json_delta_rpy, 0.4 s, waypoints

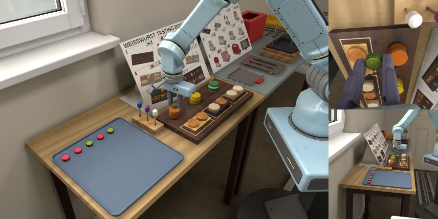R 533 -83 125, 1 0 -100, 82 -57 1, 25. Camera 586 703 647, -3 -82 -57, -100 3 0

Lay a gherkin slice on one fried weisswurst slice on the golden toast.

{"arm": {"position": {"x": -65.0, "y": 2.1, "z": -40.0}, "rotation": {"roll": 0.0, "pitch": 0.1, "yaw": 1.0}}}
